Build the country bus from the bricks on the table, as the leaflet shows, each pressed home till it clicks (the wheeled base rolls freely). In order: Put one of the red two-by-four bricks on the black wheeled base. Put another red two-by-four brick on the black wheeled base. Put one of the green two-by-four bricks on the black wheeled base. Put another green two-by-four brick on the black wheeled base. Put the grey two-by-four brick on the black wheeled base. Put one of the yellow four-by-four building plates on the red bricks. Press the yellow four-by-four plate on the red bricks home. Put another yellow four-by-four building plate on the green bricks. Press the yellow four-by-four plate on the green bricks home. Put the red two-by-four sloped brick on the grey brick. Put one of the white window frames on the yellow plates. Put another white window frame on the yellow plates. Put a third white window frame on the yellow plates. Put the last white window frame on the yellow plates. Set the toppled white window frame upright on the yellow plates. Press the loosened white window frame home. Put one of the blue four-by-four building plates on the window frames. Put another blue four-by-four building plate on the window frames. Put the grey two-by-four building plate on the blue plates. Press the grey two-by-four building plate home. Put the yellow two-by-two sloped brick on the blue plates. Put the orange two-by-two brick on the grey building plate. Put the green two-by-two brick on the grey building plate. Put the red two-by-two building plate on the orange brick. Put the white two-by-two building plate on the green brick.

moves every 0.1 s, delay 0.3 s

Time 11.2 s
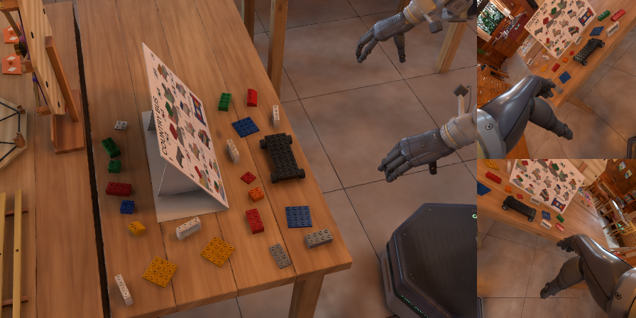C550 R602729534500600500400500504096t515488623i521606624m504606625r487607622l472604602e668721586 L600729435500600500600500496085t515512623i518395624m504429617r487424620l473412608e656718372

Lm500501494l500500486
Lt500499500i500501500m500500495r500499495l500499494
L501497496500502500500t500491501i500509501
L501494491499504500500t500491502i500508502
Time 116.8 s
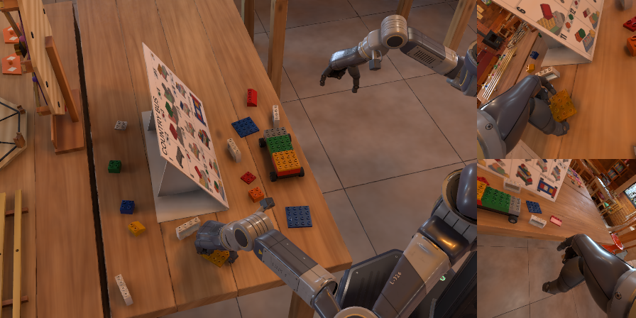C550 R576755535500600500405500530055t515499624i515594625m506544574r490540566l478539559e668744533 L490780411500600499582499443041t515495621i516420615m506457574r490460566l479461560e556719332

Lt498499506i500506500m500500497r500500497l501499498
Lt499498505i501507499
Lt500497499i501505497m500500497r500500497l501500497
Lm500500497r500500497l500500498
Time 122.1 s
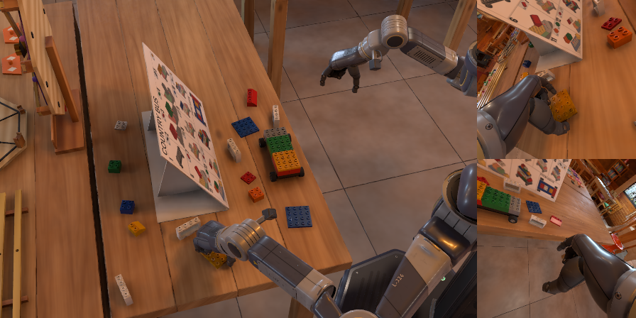C550 R576755535500600500405500530055t515499624i515594625m506544574r490540566l478539559e668744533 L490780410500600499569500428046t515498623i515417620m506456574r490460566l478461559e557720331

Lt499499506i501506500m500500497r500500498l501500498
Lt499498505i501507499r500500497
Lt500497499i501505497m500500497l501500497
Lm500500497r500500497
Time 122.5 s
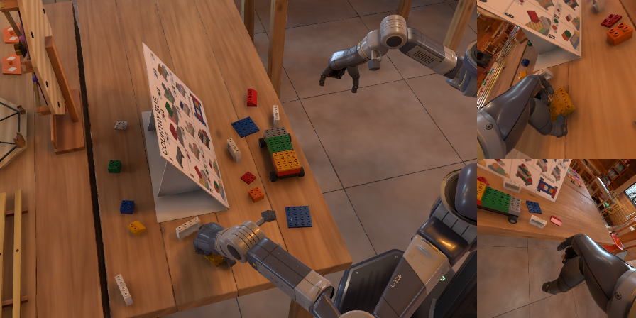C550 R576755535500600500405500530055t515499624i515594625m506544574r490540566l478539559e668744533 L490782410500600500569500428033t516486610i516420609m506456574r490460566l478461559e557721331

Lm500500497l500499498
Lt500495498r500499498
hold
hold
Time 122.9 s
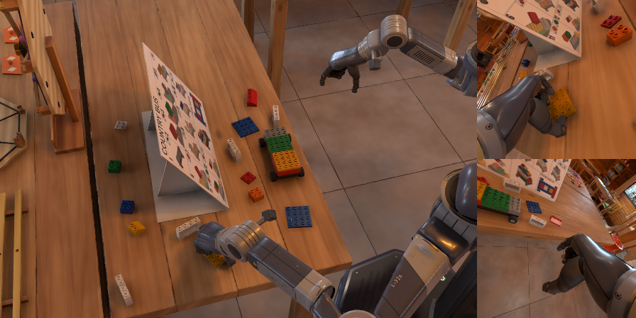C550 R576755535500600500405500530055t515499624i515594625m506544574r490540566l478539559e668744533 L490782410500600500569500428033t516488613i516423608m506456570r490460562l479461556e557720331

hold
Lt500494499i500506498m500500499r500500499l500500499
hold
Lt501492499i501507498m500500497r500499498l500500498
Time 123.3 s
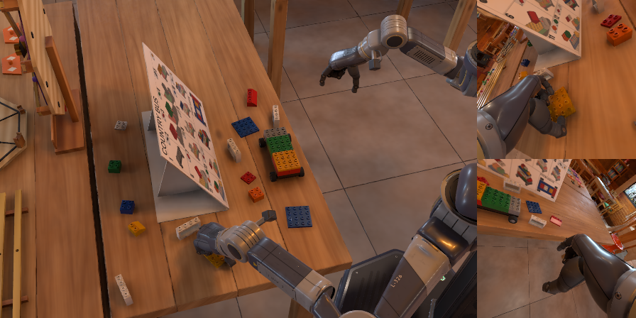C550 R576755535500600500405500530055t515499624i515594625m506544574r490540566l478539559e668744533 L490782410500600500569500428033t515487612i516422607m506456568r490459561l479460555e557720331

hold
Lt501490499i501508498m500499497r500499498l500499498
L501499500
L501497500i501509498m500499498r499499498
L501493500
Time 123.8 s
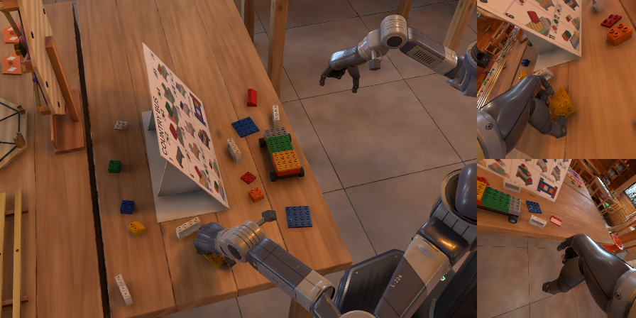C550 R576755535500600500405500530055t515499624i515594625m506544574r490540566l478539559e668744533 L490782410500600500569500428033t515488612i516423607m506456566r490458559l478460553e557720331

L500485499500499500500
L501477500500498500500e497486497
L502466502500496500500e496479496
L503457504500493500500e494475498
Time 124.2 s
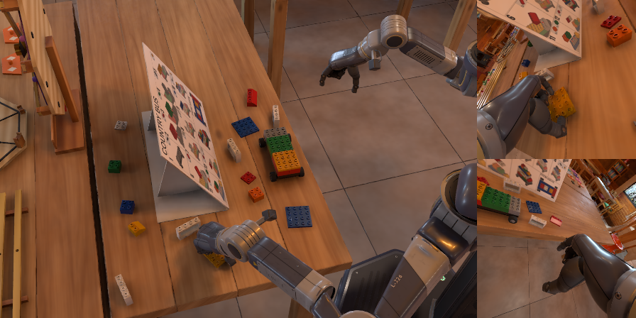C550 R576755535500600500405500530055t515499624i515594625m506544574r490540566l478539559e668744533 L490781410500600500569500428034t515488612i516423607m506455563r490457557l478459552e557720331

L505451508500490500500e492473501
L508449513500488500500e490470504
L511451520500488500500e487469509
L514456526500488500500
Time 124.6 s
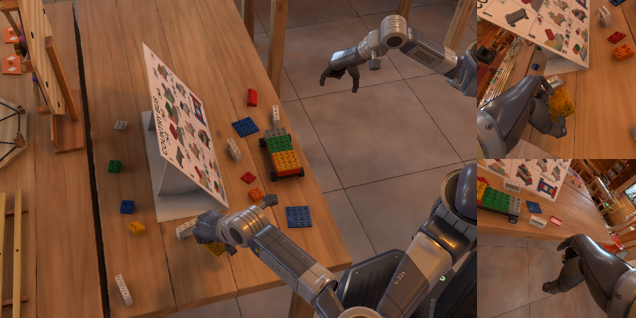C550 R576755535500600500405500530055t515499624i515594625m506544574r490540566l478539559e668744533 L490767411499600500574500432034t515488612i516423607m506455563r489457557l478459552e556712329

L518463533500487500500
L521470539500487499500
L523478544500488499500e476476540
L524485546500488500500e477478546
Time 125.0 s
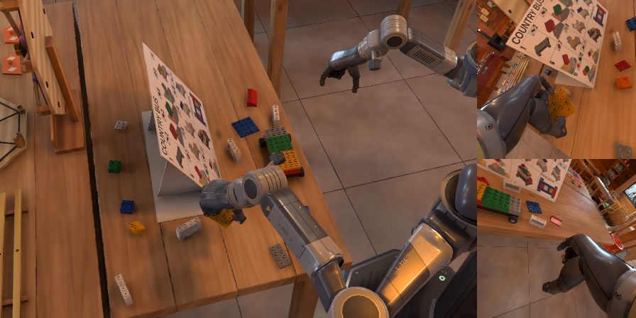C550 R576755535500600500405500530055t515499624i515594625m506544574r490540566l478539559e668744533 L495746419499600500585501447034t515488612i516423607m506455563r489457557l478459552e551699333

L525492547500487500500e479484550
L526496548500487500500
L526500548500487500500
L525503547500488500500e490498561
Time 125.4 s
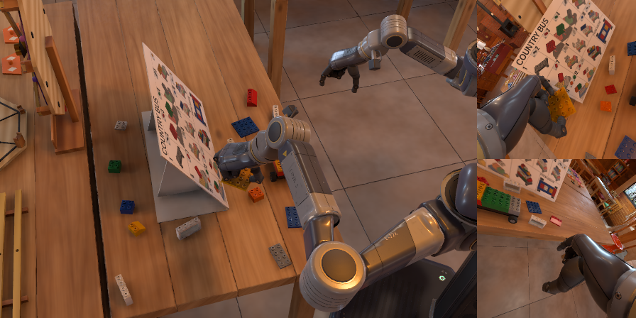C550 R576755535500600500405500530055t515499624i515594625m506544574r490540566l478539559e668744533 L506735440500600500594500466034t515488612i516423607m506455563r489457557l478459552e539687355

L525507547500488500500e496498564
L525511546500487500500e501502563
L525515545500487500500e506509562
L524520543501488501500e511512560
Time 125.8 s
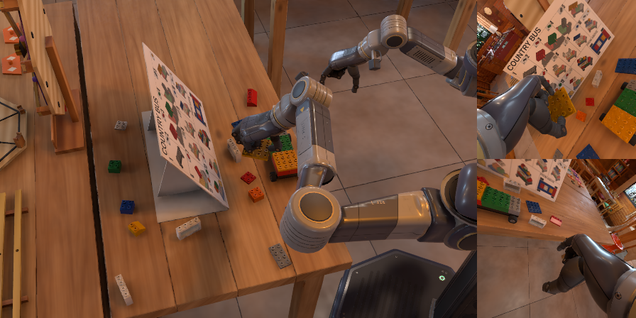C550 R576755535500600500405500530055t515499624i515594625m506544574r490540566l478539559e668744533 L515736458500600499598500482034t515488612i516423607m506455563r489457557l478459552e535686375

L521528538501488501500e514517553
L518534532500488500500e516522546
L513538523500489500500e515523536
L508538513501491500500e512521524
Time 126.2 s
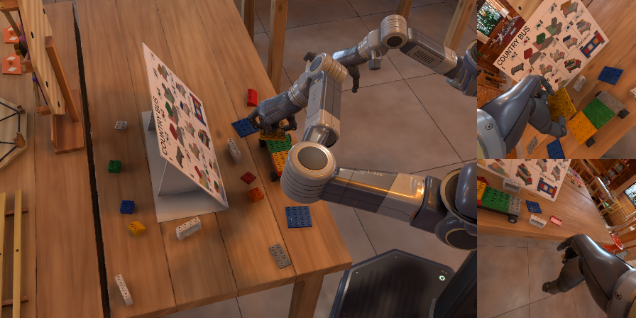C550 R576755535500600500405500530055t515499624i515594625m506544574r490540566l478539559e668744533 L526743479500600500600500501034t515488612i516423607m506455563r489457557l478459552e537689402

L504530505501494500500
L502519501501497500500
L501509499500499500500
hold
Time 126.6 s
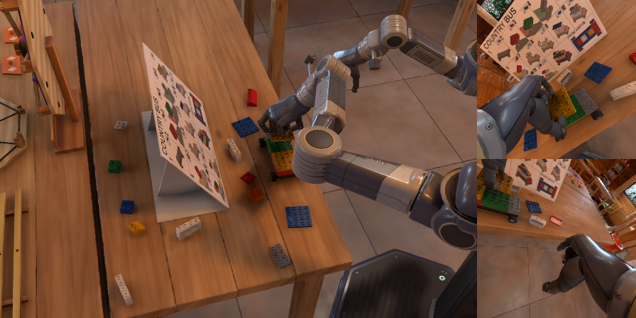C550 R576755535500600500405500530055t515499624i515594625m506544574r490540566l478539559e668744533 L532759490500600499598500518034t515488612i516423607m506455563r489457557l478459552e543698418

hold
hold
L500499499
L500500499501500500500
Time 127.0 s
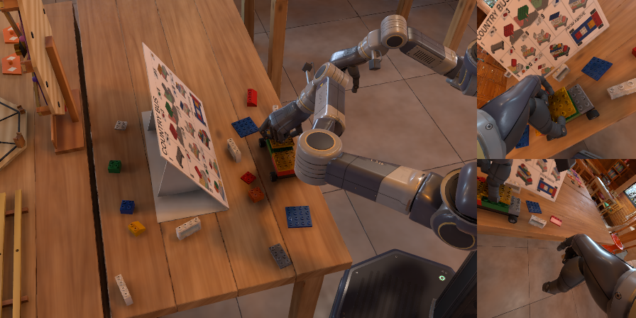C550 R576755535500600500405500530055t515499624i515594625m506544574r490540566l478539559e668744533 L532764490500600499598500521034t515488612i516423607m506455563r489457557l478459552e545701420

L500502499502499498500
L499504499503498495500
L499505499
L501505498
L502505498
L501504498
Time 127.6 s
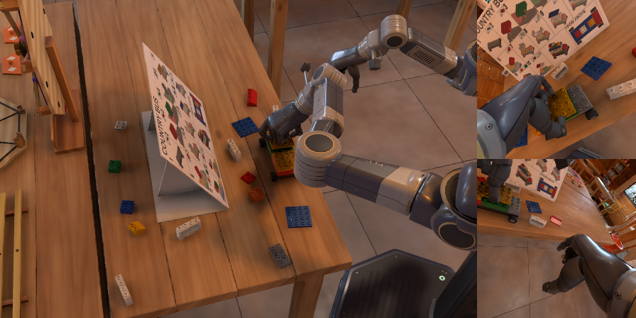C550 R576755535500600500405500530055t515499624i515594625m506544574r490540566l478539559e668744533 L532765490504600502597496522034t515488612i516423607m506455563r489457557l478459552e544702418

L500502498
L500501498
L501502498
L501504498
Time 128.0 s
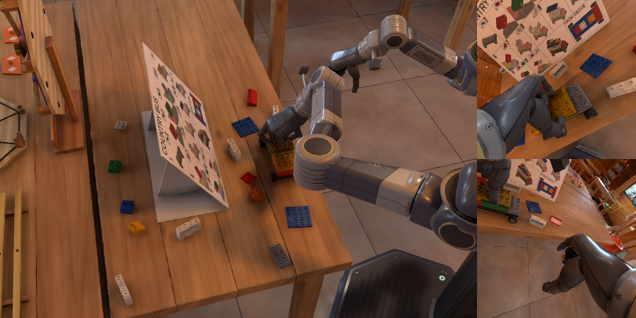C550 R576755535500600500405500530055t515499624i515594625m506544574r490540566l478539559e668744533 L532768490505600502597495523034t515488612i516423607m506455563r489457557l478459552e544704418

L501510499
L501516499
L501520498e502507502
L502523498499500498500t500490500i501507500r500500499l500500499
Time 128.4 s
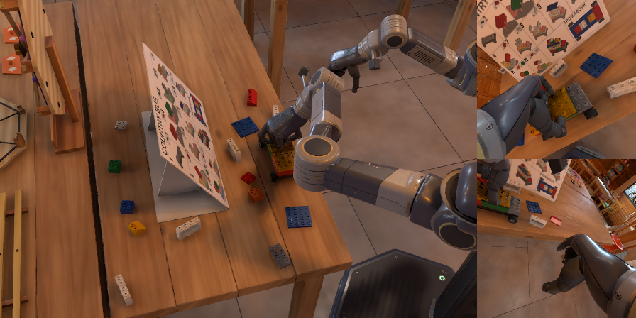C550 R576755535500600500405500530055t515499624i515594625m506544574r490540566l478539559e668744533 L532768490504600503597495523034t515488612i516423607m506455563r489457557l478459552e544704418

L501523497499500495500t500494501i500504501m500500501r501500500l501500500
L501521496500500492500m500501502r500501502l501501501
L502520496500500491500i500503503m500501503l501501502
L502517497500501492500
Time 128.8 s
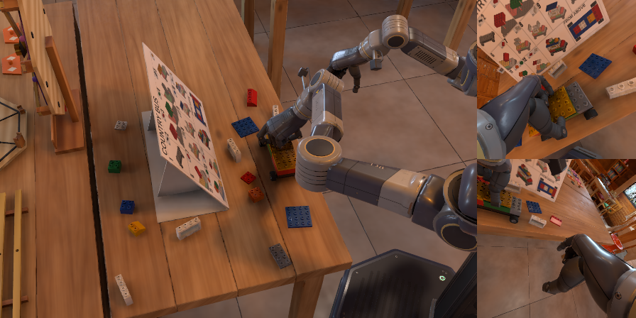C550 R577755535499600500405499530055t515499624i515594625m506544574r490540566l478539559e668744533 L531769491505600504597495523035t516489609i516423605m506455563r489457557l478459552e544705418

L503512497499501498500m500500502r500500502l500500502
L504504497498500503500t500492500i500503504
L504503497498500503500t500491500i500503503r501500500
L503504498
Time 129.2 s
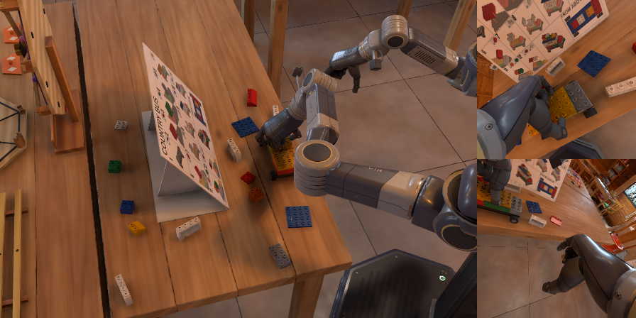C550 R577755535500600500405500530055t515499624i515594625m506544574r490540566l478539559e668744533 L531770490514599506596485522035t516490611i517425603m506456566r490458559l479460553e543706416

Lt500490499i500505500m500500498r500500498l501500498
Lt500489499i500506499
hold
Li501507499m500499498r500499498l500499499
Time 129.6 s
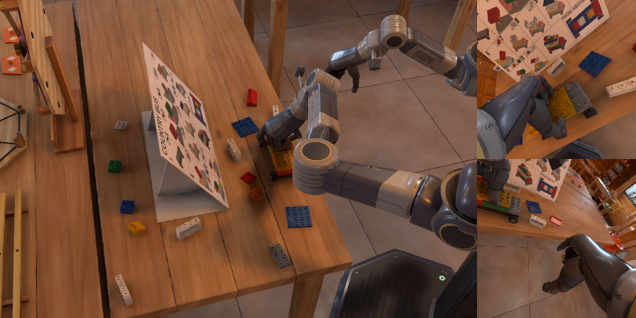C550 R576755535500600500405500530055t515499624i515594625m506544574r490540566l478539559e668744533 L531769490510599505597490523034t516489611i516424606m506456567r490458560l478459554e543705416

hold
hold
L502510499499500502500
L502516499498500505500
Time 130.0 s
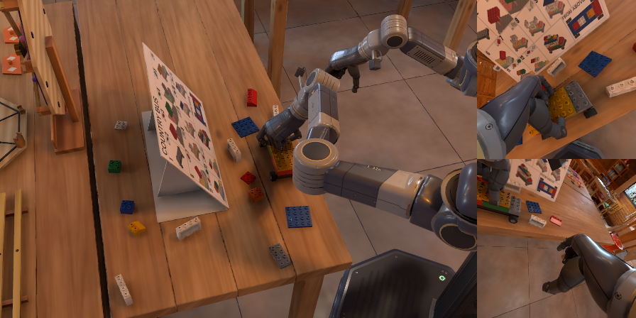C550 R576755535500600500405500530055t515499624i515594625m506544574r490540566l478539559e668744533 L531769490510599505597489523034t515489611i516424606m506456565r490458558l479459552e543705416

L502521498497500505500
L502524497498501504500t500490500i500506501l500500499
L502524496498501502500t500494501i500504501m500501501r499500501l500501500
L501522495i500504502m500501502r500501502l500501501
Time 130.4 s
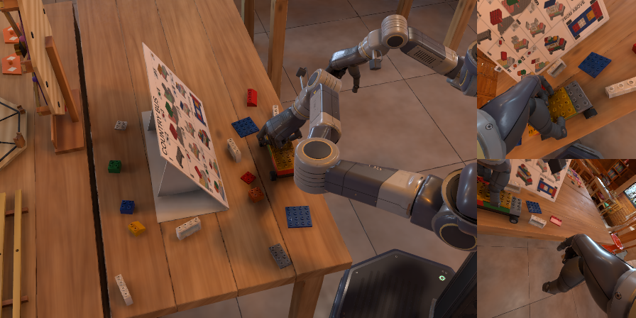C550 R577755535500600500405500530055t515499624i515594625m506544574r490540566l478539559e668744533 L531770490506600504597493523035t515489610i516424605m506455564r490457557l478458552e544705418

L500514496498500496500e500502500
L500506496499500494500m500500503r500501502l501500502
L500505497
L501506497499500498500
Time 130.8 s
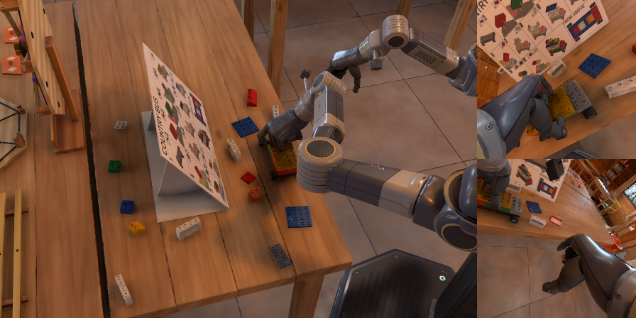C550 R577755535499600500405499530055t515499624i515594625m506544574r490540566l478539559e668744533 L532770491502600504597498522035t516489609i516422604m506456565r490458558l478459552e544706418

L502506497
hold
Lt500492499i500504501
Lt500492500m500500499
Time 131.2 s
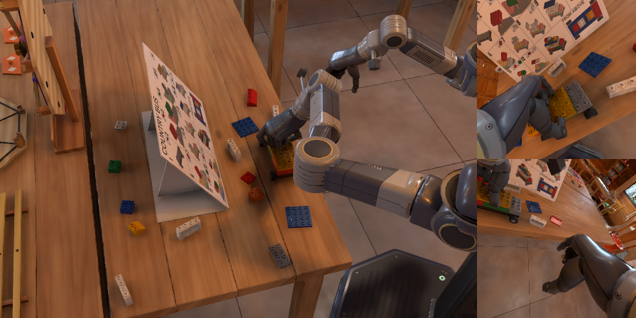C550 R576755535500600500405500530055t515499624i515594625m506544574r490540566l478539559e668744533 L531770490506600504597493522035t516490611i517424605m506456567r490459560l479459554e543705418

L502504498t500496500i500502501
L502501498t500500501i500499500m500500501
L501500499t500502503i500499502m500500501
L501500499t499503504i499497504
